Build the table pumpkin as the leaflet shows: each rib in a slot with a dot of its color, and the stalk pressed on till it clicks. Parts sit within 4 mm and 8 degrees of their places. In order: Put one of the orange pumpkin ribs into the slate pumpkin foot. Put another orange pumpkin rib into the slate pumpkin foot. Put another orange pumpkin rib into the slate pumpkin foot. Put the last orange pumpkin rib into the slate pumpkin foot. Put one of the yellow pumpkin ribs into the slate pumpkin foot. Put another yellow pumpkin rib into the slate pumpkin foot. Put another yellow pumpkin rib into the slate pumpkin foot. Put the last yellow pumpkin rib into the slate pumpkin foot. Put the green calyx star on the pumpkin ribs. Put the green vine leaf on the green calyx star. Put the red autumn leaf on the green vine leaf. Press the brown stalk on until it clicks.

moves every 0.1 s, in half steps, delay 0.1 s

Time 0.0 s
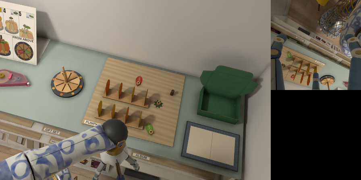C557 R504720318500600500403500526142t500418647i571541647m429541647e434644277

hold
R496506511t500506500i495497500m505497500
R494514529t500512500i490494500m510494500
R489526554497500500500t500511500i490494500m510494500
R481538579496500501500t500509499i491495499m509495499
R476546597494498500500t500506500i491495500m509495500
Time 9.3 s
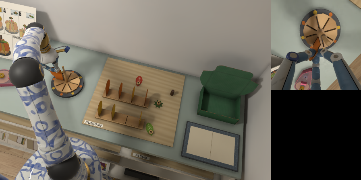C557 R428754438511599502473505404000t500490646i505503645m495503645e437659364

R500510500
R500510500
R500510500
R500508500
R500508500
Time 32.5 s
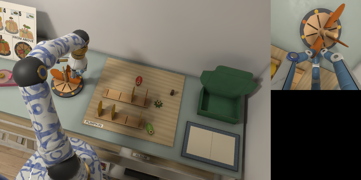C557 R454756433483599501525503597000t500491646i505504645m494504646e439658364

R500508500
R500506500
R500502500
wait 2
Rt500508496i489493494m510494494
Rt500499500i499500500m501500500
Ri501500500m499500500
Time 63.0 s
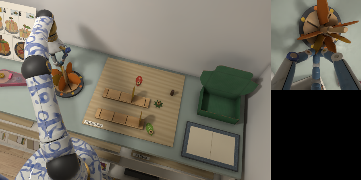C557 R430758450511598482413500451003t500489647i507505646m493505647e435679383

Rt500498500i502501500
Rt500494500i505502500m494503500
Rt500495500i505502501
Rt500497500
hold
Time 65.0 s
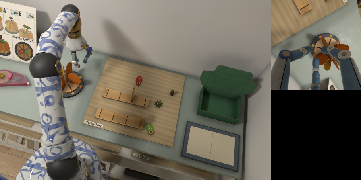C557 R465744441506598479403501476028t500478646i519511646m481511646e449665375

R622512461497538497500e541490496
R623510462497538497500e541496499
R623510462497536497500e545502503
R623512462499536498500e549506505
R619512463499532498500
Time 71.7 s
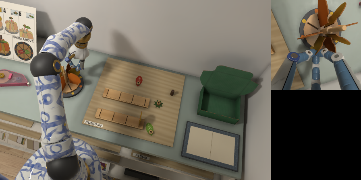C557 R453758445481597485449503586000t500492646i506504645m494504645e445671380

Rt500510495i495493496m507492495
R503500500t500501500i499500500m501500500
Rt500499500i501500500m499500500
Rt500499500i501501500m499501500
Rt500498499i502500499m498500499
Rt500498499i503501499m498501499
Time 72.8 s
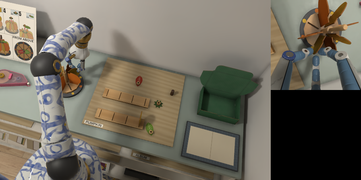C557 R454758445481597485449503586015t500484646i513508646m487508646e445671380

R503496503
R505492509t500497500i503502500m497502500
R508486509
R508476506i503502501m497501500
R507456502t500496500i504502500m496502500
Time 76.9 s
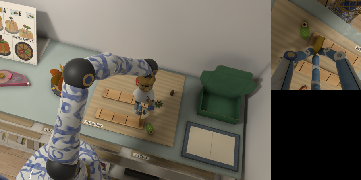C557 R532760388499597475403505524008t500488646i510506647m489506647e475657364

Rt500504501i496497500m505497500
Rt500499500i499500500m505497500
R500492500t500505497i492495495m507495495
R500480500t500512492i485491489m514491489
R500462500t500518489i479488484m519488484
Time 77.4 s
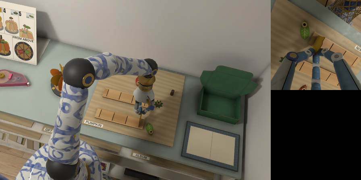C557 R532758388499597475403505524001t500489646i507504646m494504647e475656363

R494450502t500516491
R472446508500506500500i481489486
R448452516500514500500e467482481
R420460527498538501500e461486486
R402468534500562503500e464488489
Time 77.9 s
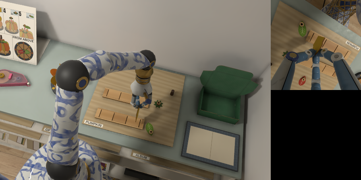C557 R524746391497597476405505532000t500491645i506503645m495503645e468651358

R402478534500580503500
R407484530500590503500
R410488530500594503500
R411488529501594504500
R413488528501594504500e472484461
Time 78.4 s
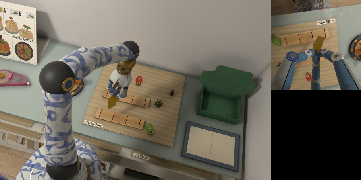C557 R498741400481597486455504589000t500491645i506503645m495503646e460647351

R413490528501594502500
R411490529500594500500
R411492529501594502500
R411496532501594502500
R410500533500592500500
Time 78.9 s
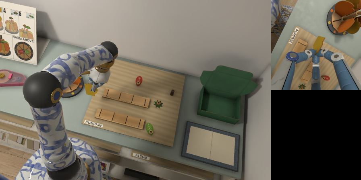C557 R475739409477597508539501592000t500491645i506503645m495503645e456642336

R405512540500586500500
R402524545502574499500e459504504
R417538548500550500500
R440546541501526502500
R473544526
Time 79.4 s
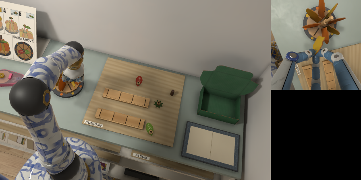C557 R451744420487597520586501552000t500491645i506503645m495503645e445644339

R491534511
R500518503500500500500
R501506502
hold
hold
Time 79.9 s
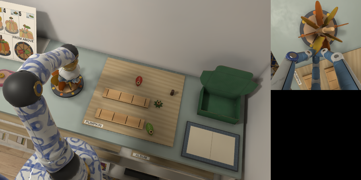C557 R449750423488597521587500550000t500491645i506503645m495503645e442646342

hold
R500502500501500502500
R498506501
R497508500503500503500
R497508500
R500508500
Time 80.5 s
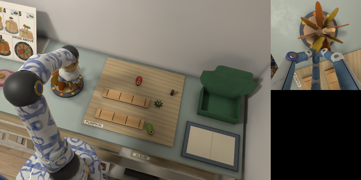C557 R449752423486597522587501550000t500491645i506503645m495503645e443646343

R500510500
R500510500
R502510499
R500510500
R500510500
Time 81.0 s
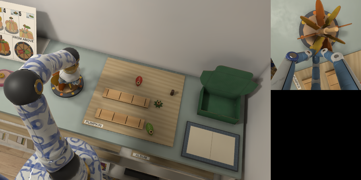C557 R449755423486597522587501550000t500491645i506503645m495503645e442647344

R500510500
R500510500
R500510500
R500508500
R500504500
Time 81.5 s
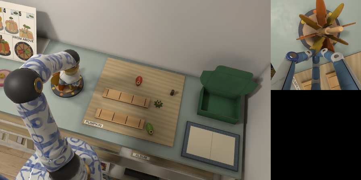C557 R449757423486597522587501550000t500491645i506503645m495503645e441647346

R500502500
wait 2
R502500499t500508496i490494494m510494494
Rt500501500i499500500m501500500
Rt500499500i501500500m499500500
Rt500498500i501501500m499500500
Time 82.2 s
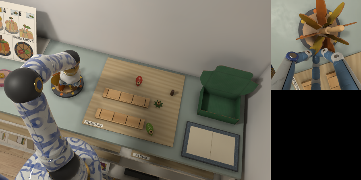C557 R449757423486597522587501550003t500489646i507505646m494504646e442647346

Rt500498499i502500499m498500499
Rt500498499i502501499m498501499
Rt500497499i503501499m497501499
R500500497t500498500i502501500m498501500
R503496495t500498501i504502501m495503501
R506492492t500497501i505503501m494504501
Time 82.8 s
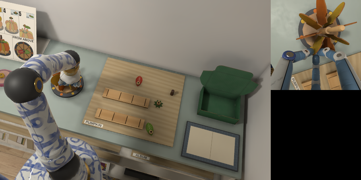C557 R449758422486597522587501550009t500485645i510506645m491505645e442647346

R506486492t500496501i506504501m493504501
R506476492i504502501m496502501
R505456493t500495501i505503501m495503501
R507440496t500497500i503502500m497501500
R524450498t500497500i503502500m497502500
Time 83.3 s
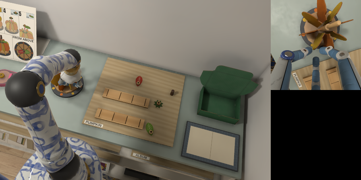C557 R450750421486596522587501550024t500480647i517510647m483510647e446644339

R547470496500502500500m498501500
R579494493497504500500
R601510489496504498500
R616524490493506495500
R618530490490508495500e500520558
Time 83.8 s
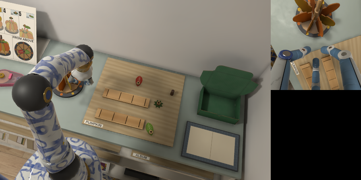C557 R469746418487597521588502547028t500478647i519511646m481511647e451644342

R621534491490512495500e505526570
R621536491489512494500e515530572
R621536491489512494500e524536571
R621536491489512494500e533540572
R620534489492512494500e542542567
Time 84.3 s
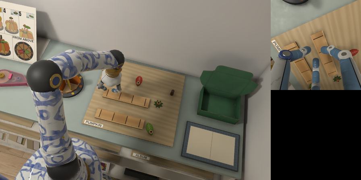C557 R502756415493599512593502538029t500478647i519511646m481511647e456653362

R620536489492512494500
R620536489489510494500
R620536489490510495500
R617534489493510495500
R613532490495508497500
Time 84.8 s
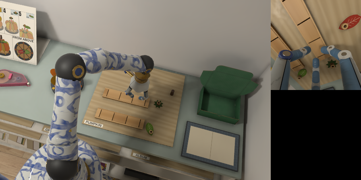C557 R534765412498600503596502529029t500478647i519511646m481511647e473668377

R597528490
R579522493499502496500
R554514496
R534508497
R517504498
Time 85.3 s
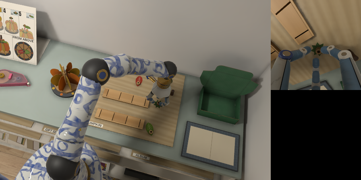C557 R555771409499600500597501526029t500478647i519511646m481511647e487677380

hold
hold
hold
hold
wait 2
R498502501500498500500e497506505
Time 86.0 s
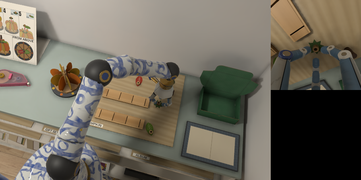C557 R557772409500600500597500526029t500478647i519511646m481511647e488677380

R497504503500496500500
R497504503500494500500
R497506500
R497508500
R498510501
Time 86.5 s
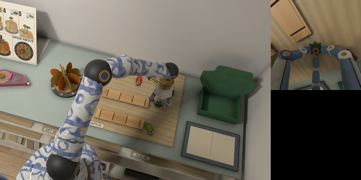C557 R556773410500600500596500529029t500478647i519511646m481511647e487678381

R500510500
R500512500
R500512500
R500510500
R500508500
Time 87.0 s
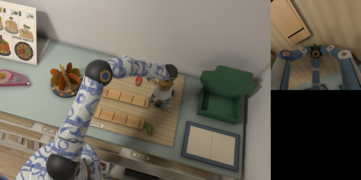C557 R556776410500600500596500529029t500478647i519511646m481511647e488680382

R500510500
R500500500
hold
hold
hold
Rm499500500
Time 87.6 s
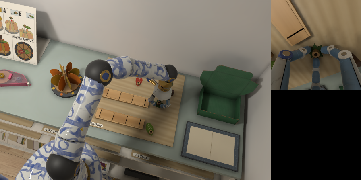C557 R556777410500600500596500529028t500478647i519511646m481511646e488680382

hold
Rt500501500m500499500
R500498500t500505500i496498500m504498500
hold
R500498500t500505500i496498500m504498500
Rt500505500i496498500m504498500
Rt500505500i496498500m504497500
Rt500505500i496498500m504497500
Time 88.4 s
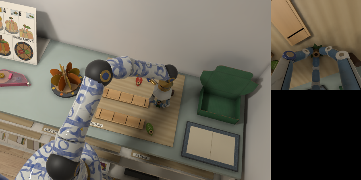C557 R556776410500600500596500529016t500485647i514508647m486508647e488680382

Rt500501499i499499499m501499499
Rt500505497i494496496m506497496
Rt500509495i489493493m511494493
Rt500511494i487492492m514492492
Rt500510495i487493493m513493493
R500494500
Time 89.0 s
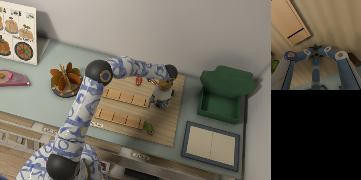C557 R556776410500600500596500529012t500487646i513508646m488507645e488680382

R502486499m512494494
R502470499i487492493
R499454498
R480444504
R455440509500498500500
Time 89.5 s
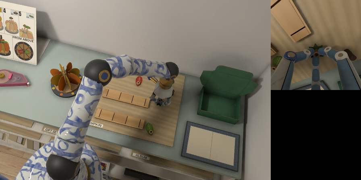C557 R556769410500600500596500529012t500487646i513508646m488507646e485675379

R421442515498496501500
R396446521498494501500e419452480
R381452524498490501500e413454475
R376458525498488501500e417456468
R375460526498486501500e422460462
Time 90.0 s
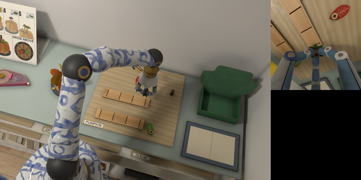C557 R531755415500600500594500534012t500487646i513508646m488507646e465662373

R372462526498486501500e428464459
R372464526498486501500e435470458
R373462525498486501500e442474457
R376462525498486501500e449480459
R376462525500484500500e455484463
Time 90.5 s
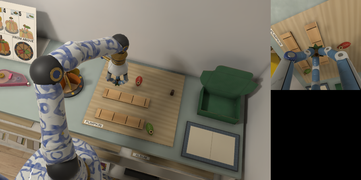C557 R497744422500600500589500546012t500487646i513508646m488507646e448654361

R375464526500486500500
R376464525498486501500
R378466524498488501500
R378470524498490501500
R392480522m513495494
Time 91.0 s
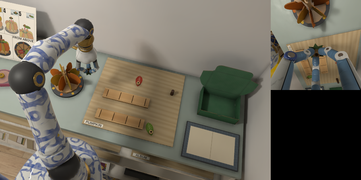C557 R464735429500600500582500557012t500487646i513508646m488507646e438652354

R411492519501496502500e466512500
R437506512
R464516507
R487516503
R496508501
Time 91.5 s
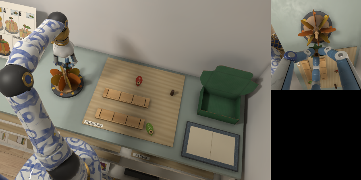C557 R446735433500600500581500559012t500487646i513507646m488507646e432655354

hold
hold
R491500505498502501500
R481502511
R475508514499504498500
